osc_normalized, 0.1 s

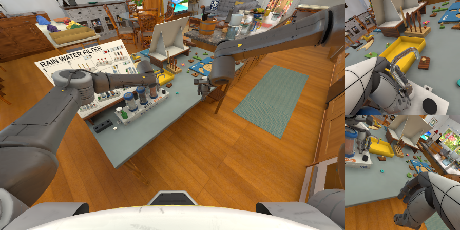R 619 -161 172, 0 0 -100, 100 0 0, 34, tips 14 26 134, 26 76 135, 7 75 135, -11 43 71. L 843 110 56, -4 -23 -97, -97 -21 9, 23, tips 15 -28 134, 28 -76 136, 3 -58 128, -11 -45 63. Base. Head 0 50. Camera 135 1 594, 64 0 -77, 0 -100 0

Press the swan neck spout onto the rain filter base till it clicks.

[-0.003, -0.004, 0.001, 0.000, 0.000, 0.000, 0.35, 0.000, 0.000, 0.000, 0.000, 0.000, 0.000, 0.000, 0.000, 0.000, 0.000, 0.000, 0.000, -0.003, -0.004, 0.008, 0.000, 0.000, 0.000, 0.05, 0.000, 0.000, 0.000, 0.000, 0.000, 0.000, 0.026, -0.037, 0.005, 0.000, 0.004, 0.013, 0.000, 0.000, 0.000, 0.000, 0.000]
